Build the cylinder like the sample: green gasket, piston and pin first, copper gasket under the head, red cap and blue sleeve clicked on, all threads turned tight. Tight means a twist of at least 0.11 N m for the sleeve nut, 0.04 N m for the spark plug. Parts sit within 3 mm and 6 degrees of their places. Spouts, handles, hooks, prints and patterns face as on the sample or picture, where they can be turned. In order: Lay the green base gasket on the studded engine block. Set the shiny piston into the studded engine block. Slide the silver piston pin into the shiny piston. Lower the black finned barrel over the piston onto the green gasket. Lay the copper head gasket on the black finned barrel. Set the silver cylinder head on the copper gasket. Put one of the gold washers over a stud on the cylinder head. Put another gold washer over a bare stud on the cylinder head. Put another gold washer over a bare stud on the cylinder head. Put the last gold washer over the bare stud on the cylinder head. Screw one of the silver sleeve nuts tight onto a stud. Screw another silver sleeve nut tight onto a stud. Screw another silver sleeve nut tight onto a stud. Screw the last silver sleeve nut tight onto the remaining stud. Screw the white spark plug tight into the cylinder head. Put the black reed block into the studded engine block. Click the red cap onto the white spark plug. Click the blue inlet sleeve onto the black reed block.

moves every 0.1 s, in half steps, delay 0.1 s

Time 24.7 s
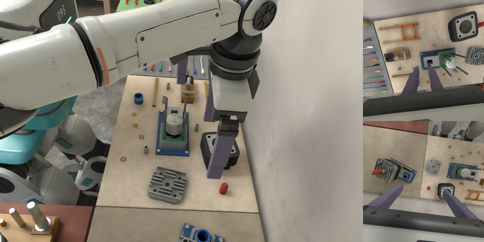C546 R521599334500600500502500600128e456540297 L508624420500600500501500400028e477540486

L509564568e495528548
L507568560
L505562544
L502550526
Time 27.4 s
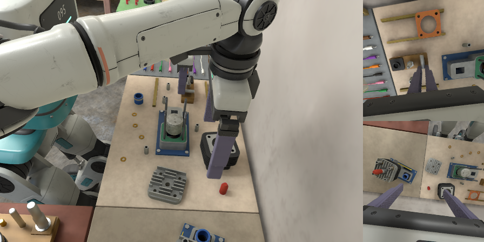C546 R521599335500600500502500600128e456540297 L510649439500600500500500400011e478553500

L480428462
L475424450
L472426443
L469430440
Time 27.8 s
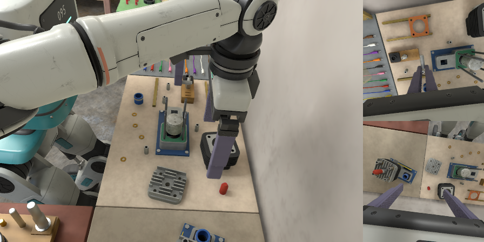C546 R521599335500600500502500600128e456540297 L506634429500600500500500400011e476545496

L468434436
L466438430e495462448
L463446425e496464441
L460458421e497474437
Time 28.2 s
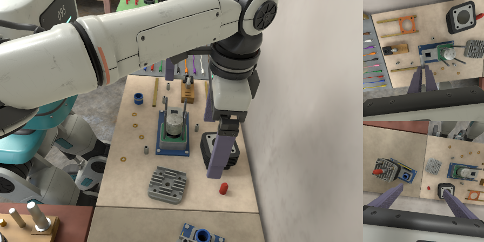C546 R521599335500600500502500600128e456540297 L498619414500600500500500400011e475537486

L460472419e498482433
L462498423e502492434
L466526430
L474556445
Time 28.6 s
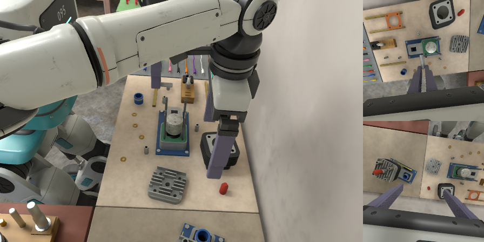C546 R521599335500600500502500600128e456540297 L489616397500600501500501400011e475532471

L482578461
L488588478
L495586489e516532473
L499568494e510522481
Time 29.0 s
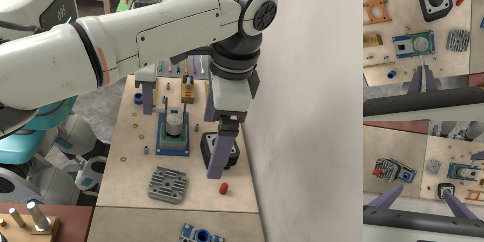C546 R521599335500600500502500600128e456540297 L485633389500600500500500400011e478538460

L500546498
L500524502
hold
hold
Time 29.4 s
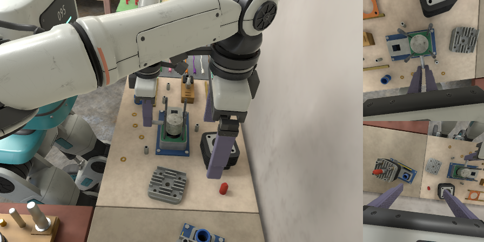C546 R521599335500600500502500600128e456540297 L485642389500600500500500400011e480543457

hold
L504498499500502500500
L508498498
L508500500
L508500500
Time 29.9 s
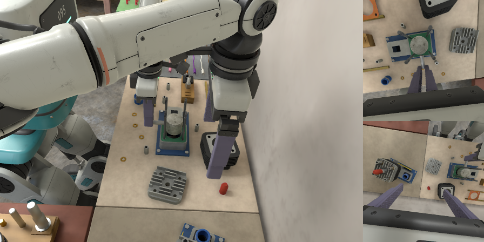C546 R521599335500600500502500600128e456540297 L486642389500600500499500400011e480543457

L508500500
L506500501
hold
L502500500
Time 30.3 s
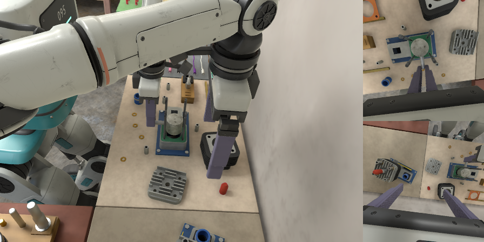C546 R521599335500600500502500600128e456540297 L488642389500600500499500400011e481544457

hold
hold
L506500501
L515500501
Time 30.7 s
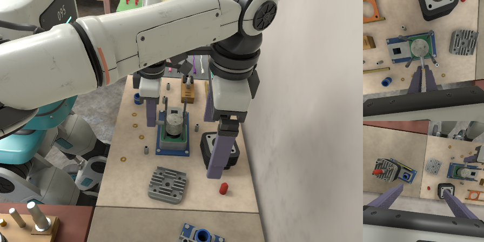C546 R521599335500600500502500600128e456540297 L488642389500600500499500400011e481544457

L518500500
L516498500
L516500500
L516500500
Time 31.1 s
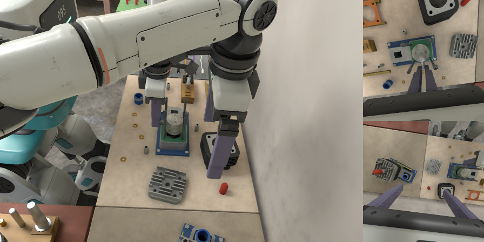C546 R521599335500600500502500600128e456540297 L492642389500600500499500400011e481545458

hold
hold
hold
L502500500500500500510
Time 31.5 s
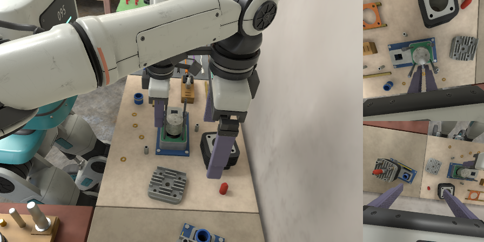C546 R521599335500600500502500600128e456540297 L493642389500600500499500400011e482546458

L502500500500500500506
hold
hold
hold
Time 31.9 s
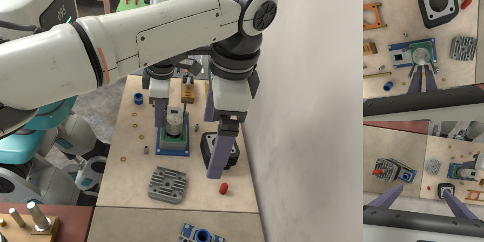C546 R521599335500600500502500600128e456540297 L494642389500600500499500400017e482546458

hold
L496500499500500492500
L490500500501500479500
L484500500501500471500
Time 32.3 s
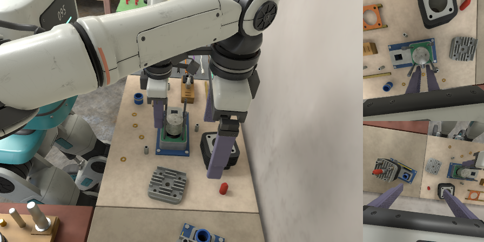C546 R521599335500600500502500600128e456540297 L493642389505600500499500400017e481544457

L484500500500500467500
L488500501500500475500e469458473
L494500501500500490500
hold
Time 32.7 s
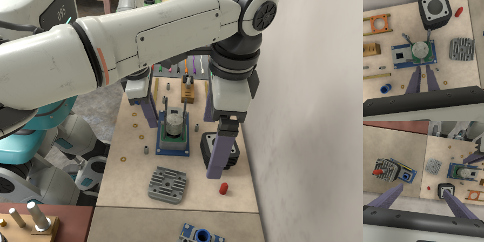C546 R521599334500600500502500600128e456540297 L490642389525597500499500400017e475535452

hold
L500500498500500500483
hold
hold
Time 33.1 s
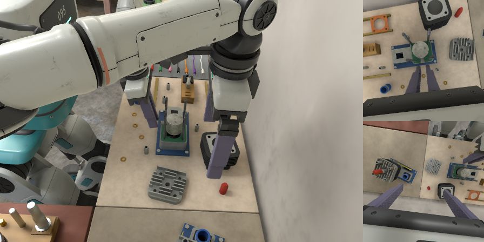C546 R521599335500600500502500600128e456540297 L490642389525597500499500400017e474534451

hold
hold
hold
L504500501
L511500501
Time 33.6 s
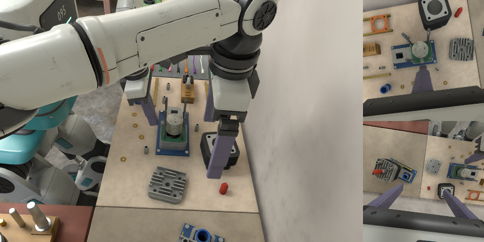C546 R521599335500600500502500600128e456540297 L490642389525597500499500400000e474534451

L515500501
L514500499
L513500501
L513500501
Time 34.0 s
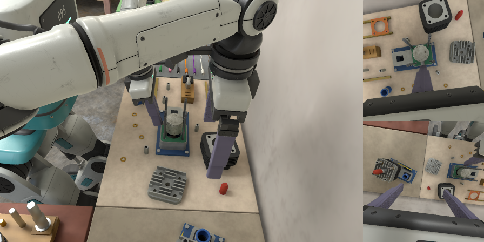C546 R521599335500600500502500600128e456540297 L493642389525597500499500400000e475535452

L515500501
L515500501
L512500499
hold
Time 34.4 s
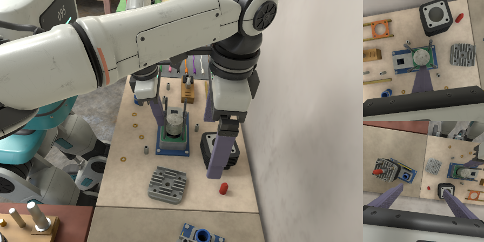C546 R521599335500600500502500600128e456540297 L496642389525597500499500400000e476536453

hold
L500500500500500500500
hold
R501498506 L494496501
R506496517500498500500 L484492502
R514504534500496500488 L484474500
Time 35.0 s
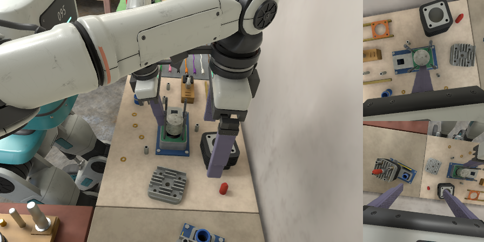C546 R521599335500600500502500600128e456540297 L496641389525597500499500400000e476536453

R521522551500494500500 L492448500
R526540562500492500500e537502540 L501424504
R527550568500492500500 L509410510500500502500
R527558569500490500500 L523416527501500506500
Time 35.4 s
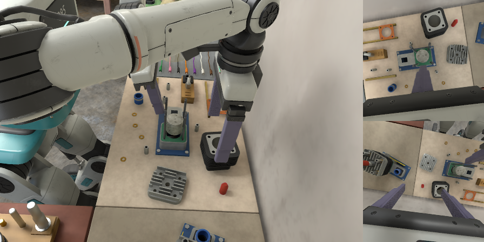C546 R526605347500600500497500600116e463540304 L494628390525597500499500400000e473531456

R529562569500490498500 L541438548500500508500e496492561
R529566567500492498500 L554464567500500510500e503504569
R526568564502494500500 L562486577501500512500e511520569
R524570556502494500500 L565504581501500512500e516530564
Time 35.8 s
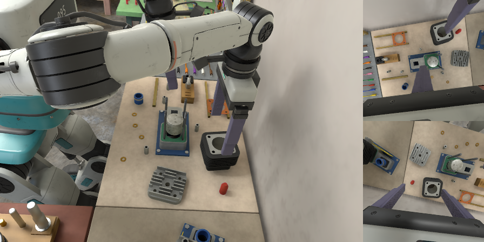C546 R532619362499600499490501599116e472545315 L504616401518598500499500400000e472529470

R520570549500492498500 L565516581501500512500e516534556
R515562537 L565524581501502512500e514536548
R510548522502498500500 L565530579500502510500
R504532509 L562532577502500510500
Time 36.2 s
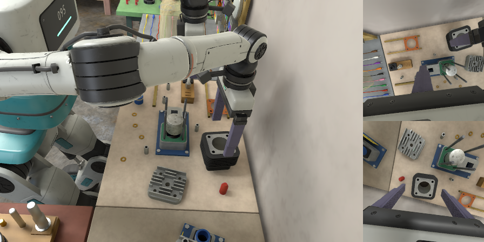C546 R536634372500600499486501599116e479553325 L519620420508600499498499400000e476537483

L559534574502500510500
L550534562500500508500
L536528547499500506500
L521518528
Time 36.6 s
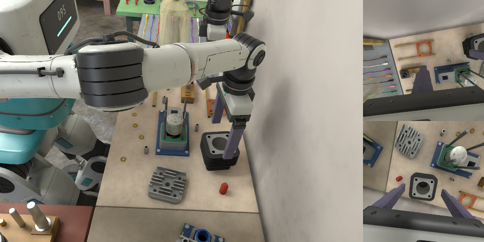C546 R537637373500600500486500599116e480555325 L531627435501600499498499400000e479546488

L509506510502500500500
hold
hold
hold
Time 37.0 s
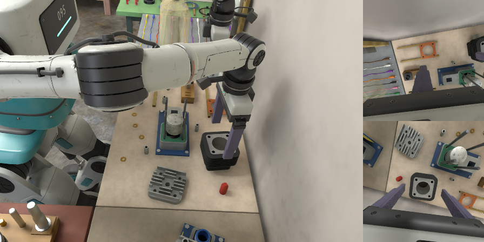C546 R536637373500600500486500599116e480555325 L533629437500600500498500400000e480548489

R502516500
R503530497
R501542498
R500544500
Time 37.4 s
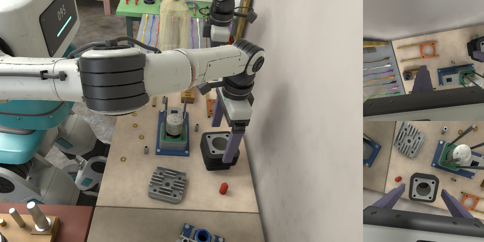C546 R537642372500600500486500599116e481558325 L533629437500600500498500400000e480548489

R498538500
R500524500
R500512500
hold
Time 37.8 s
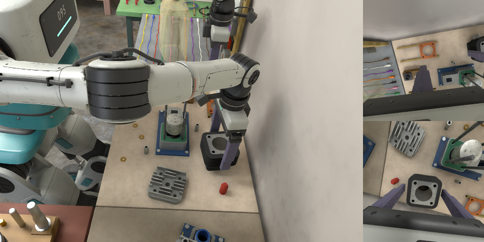C546 R537648372500600500486500599116e481561326 L533628437500600500498500400000e480548489

hold
R500500500500500500465
hold
R500502500
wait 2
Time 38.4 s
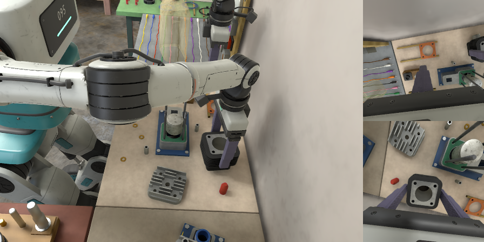C546 R537649372500600500486500599094e482561326 L533628437500600500498500400000e480548489

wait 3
R500478500
R499454502500502500500e494472501
R499420504500512498500e488454501
R493400506500522498500e485448499
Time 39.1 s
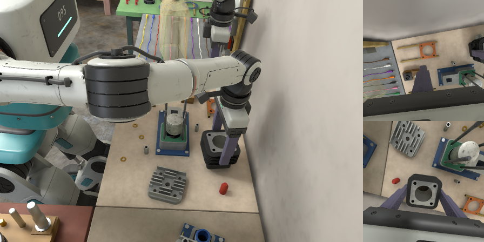C546 R537645372499600500486500599094e481558325 L533629437500600500498500400000e480548489

R487392507500536498500e482444500
R483398508500550500500e480446503
R480412509500558500500e481450505
R478424512500562500500e481456505 L500500500
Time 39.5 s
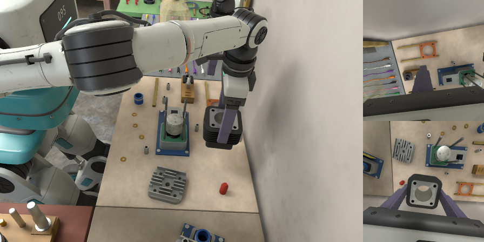C546 R534623374500600500514500599094e477547326 L533629437500600500498500400000e480548489

R476438512500566500500e481460507
R476446512500568500500e479460507
R476454512500568500500e479464507
R476460512500568500500e481468507
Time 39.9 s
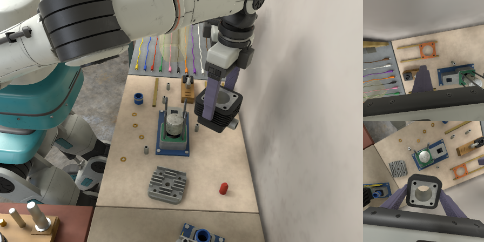C546 R529609376500600500560501580094e473537327 L533629437500600500498500400000e480548489

R476466512500568500500e481468507
R478468512500568498500e479470507
R476472512500568498500e479472507
R476476512500568500500e479472507
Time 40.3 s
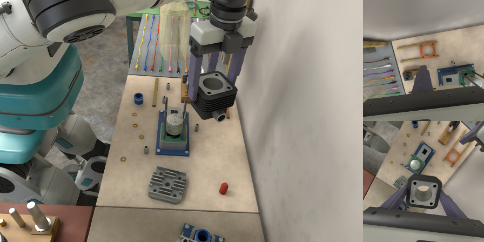C546 R524602379500600500592500538094e468530329 L533629437500600500498500400000e480548489

R476480512502568500500e480472509
R476484510500568500500e478472510
R476486512500568500500e485482506
R476488512500568500500e490488500
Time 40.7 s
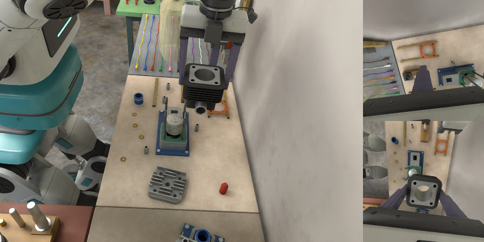C546 R519598382500600500599500486094e464524331 L533629437500600500498500400000e480548489

R476490510500568500500
R476492512500568500500e486486501
R476498512500568500500e492492500
R478502512500570500500
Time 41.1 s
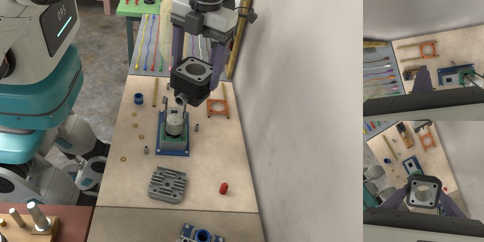C546 R513597384500600500578500438094e461521331 L533629437500600500498500400000e480548489

R476506512500570500500e489488505
R476512512500568500500e492492502
R476522510500566500500e493494504
R478532510500564500500e500502500
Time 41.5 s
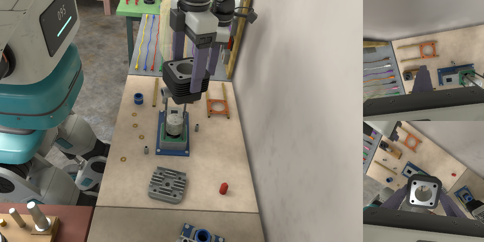C546 R508599387500600500535500406094e459519332 L533629437500600500498500400000e480548489

R485538508500544500500e508506500
R493536504500524500500e509506502
R496520501
hold
